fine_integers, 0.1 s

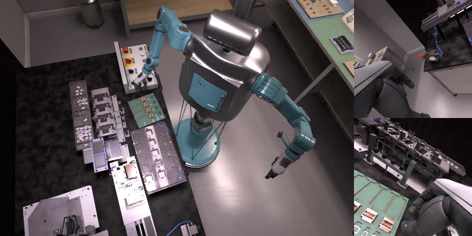R 156 -442 268, 14 20 -97, 83 -56 0, 9, tips 15 30 124, 15 64 125, 6 44 74. L 265 465 555, 0 0 -100, -100 -1 0, 39, tips 15 -10 124, 15 -84 125, 6 -44 74. Base. Camera 783 209 1634, -39 -22 -89, -58 81 6
15635,-44153,26813,-26566,-14083,-3341,923,1499,2961,12411,1514,6410,12515,619,4358,7418,26499,46486,55523,-22285,22115,-70,3905,1508,-984,12410,1480,-8398,12527,609,-4379,7411,0,0,0

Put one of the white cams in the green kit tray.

15534,-44297,26868,-26584,-14083,-3344,941,1502,2939,12415,1502,6400,12560,578,4349,7365,26467,46478,55520,-22293,22126,-39,3922,1443,-928,12413,1492,-8342,12528,611,-4380,7422,-8,-1,0
